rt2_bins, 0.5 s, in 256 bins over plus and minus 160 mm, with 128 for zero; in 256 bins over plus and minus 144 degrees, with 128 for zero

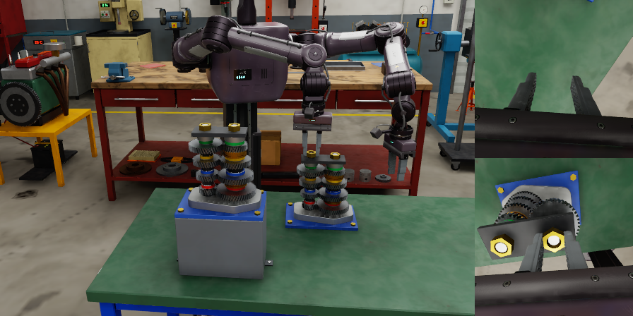R 492 109 227, 0 0 -100, -37 -93 0, 26. L 526 378 141, 0 -1 -100, -100 -1 0, 46. Base. Camera 1747 -346 719, -92 16 -36, 18 98 -2

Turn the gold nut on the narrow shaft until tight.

0 128 127 128 128 128 72 255 128 128 128 128 128 128 149 128 128 128
